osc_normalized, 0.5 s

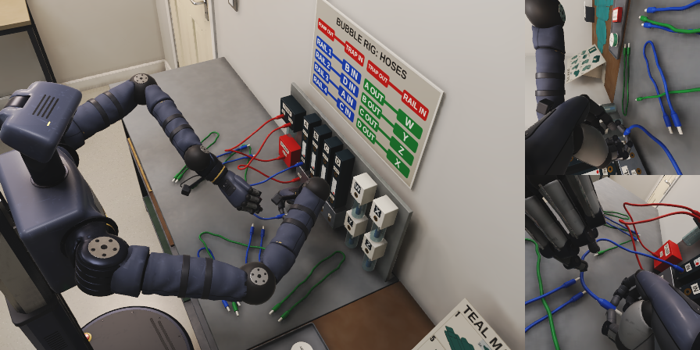R 594 -162 76, -17 -2 -99, 22 97 -6, 0, tips 19 36 106, 19 56 108, 7 45 63, -10 43 56, -22 42 51. L 523 -118 140, 72 -12 -69, 17 99 0, 11, tips 15 -28 124, 15 -65 125, 7 -43 74, -10 -41 66, -21 -39 60. Base. Camera 48 -873 1157, 39 59 -71, 84 -55 0

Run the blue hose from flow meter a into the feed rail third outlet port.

[-0.012, 0.047, -0.044, 0.067, -0.014, 0.104, 1.00, 0.000, 0.000, 0.000, 0.000, 0.000, 0.000, 0.000, 0.000, 0.000, 0.000, 0.000, 0.000, 0.000, 0.000, 0.000, 0.110, -0.051, -0.116, -0.007, -0.008, 0.036, 0.76, 0.000, 0.000, 0.000, 0.000, 0.000, 0.000, 0.000, 0.000, 0.000, 0.000, 0.000, 0.000, 0.000, 0.000, 0.000, 0.000, 0.000, 0.000]
